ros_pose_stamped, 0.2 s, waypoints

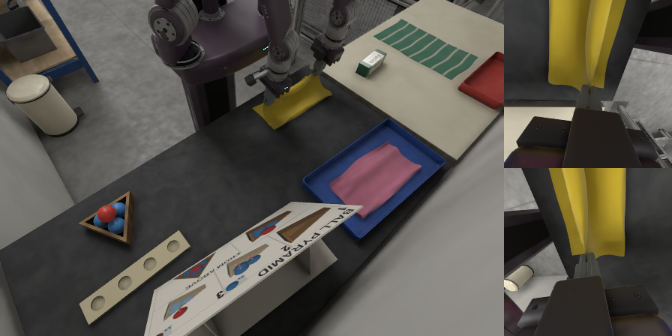R 268 -16 73, -17 0 -99, 99 -1 -17, 3. L 267 217 74, -18 -1 -98, -98 0 18, 3. Base. Camera 733 -475 698, -40 34 -85, 64 77 0
right_pose: {position: {x: 0.2676, y: -0.0156, z: 0.0730}, orientation: {x: -0.707, y: -0.702, z: 0.060, w: 0.062}}
right_gripper: {position: 0.0030}
left_pose: {position: {x: 0.2667, y: 0.2174, z: 0.0743}, orientation: {x: 0.704, y: -0.704, z: -0.059, w: 0.066}}
left_gripper: {position: 0.0030}
base: {forward: 0.0000, left: 0.0000, turn_left: 0.000}

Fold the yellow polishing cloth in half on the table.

right_pose: {position: {x: 0.2328, y: -0.0146, z: 0.0472}, orientation: {x: -0.706, y: -0.699, z: 0.078, w: 0.083}}
right_gripper: {position: 0.0061}
left_pose: {position: {x: 0.2325, y: 0.2178, z: 0.0492}, orientation: {x: 0.703, y: -0.703, z: -0.078, w: 0.080}}
left_gripper: {position: 0.0061}
base: {forward: 0.0000, left: -0.0001, turn_left: 0.000}
